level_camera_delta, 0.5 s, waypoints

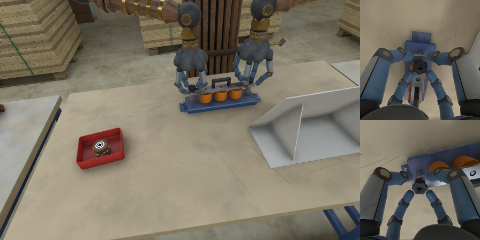R 13 506 723, 0 100 0, 63 0 -78, 49, tips 0 -35 179, 34 0 178, 0 34 178, -34 0 178. L 260 506 752, 0 100 0, 85 0 -53, 49, tips 0 35 179, 34 0 178, 0 -34 179, -34 0 179. Base. Camera 612, -5 69 72, 100 8 0

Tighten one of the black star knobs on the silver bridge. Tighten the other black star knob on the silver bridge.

R499500500500392500501t500501500i500500499m500500499r500500500 L500500500500392500499t500499500i501500500m500500499r500500500 B500500500
